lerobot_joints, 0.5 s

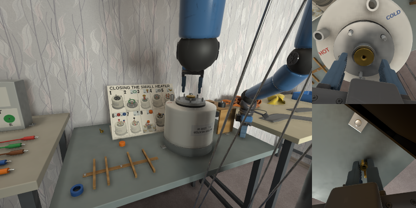R joints 26 -3 66 0 -62 -71, 334 -338 16, 0 0 -100, 71 -70 0, 15. L joints -35 6 105 0 -110 -3, 393 -7 277, 0 -1 -100, -62 -79 0, 62. Torso joints 839. Base. Camera -169 406 394, 89 -37 -27, -38 -93 2
{"right_j1.pos": 25.7, "right_j2.pos": -3.1, "right_j3.pos": 65.6, "right_j4.pos": -0.1, "right_j5.pos": -62.5, "right_j6.pos": -71.0, "right_grip.pos": 16, "left_j1.pos": -35.2, "left_j2.pos": 5.5, "left_j3.pos": 104.5, "left_j4.pos": 0.3, "left_j5.pos": -109.8, "left_j6.pos": -2.8, "left_grip.pos": 66, "t1.pos": 839.4, "forward.pos": 0.0, "left.pos": 0.0, "turn_left.pos": 0.0}

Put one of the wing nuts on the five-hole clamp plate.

{"right_j1.pos": 23.1, "right_j2.pos": -6.6, "right_j3.pos": 76.6, "right_j4.pos": -0.2, "right_j5.pos": -70.0, "right_j6.pos": -69.7, "right_grip.pos": 8, "left_j1.pos": -29.3, "left_j2.pos": 5.6, "left_j3.pos": 104.5, "left_j4.pos": 0.4, "left_j5.pos": -110.0, "left_j6.pos": -8.8, "left_grip.pos": 48, "t1.pos": 839.4, "forward.pos": -0.1, "left.pos": 0.1, "turn_left.pos": 0.0}
